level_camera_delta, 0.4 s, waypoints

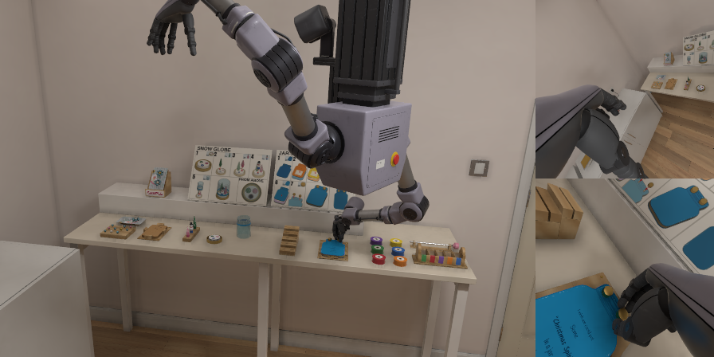R 358 889 1966, 2 100 -1, -30 1 95, 18, tips 16 30 123, 22 63 124, 5 64 124, -12 41 59, -27 39 53. L -234 29 1245, 0 100 0, 74 0 -68, 96, tips 15 12 123, 26 -105 124, 5 -106 125, -16 -106 122, -40 -102 103. Base. Camera 1783, 1 29 96, 100 -2 0

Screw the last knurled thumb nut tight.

R501498500499413502503t499499501i500502501m500501501r500498505l500499505 L500500500 B500500500
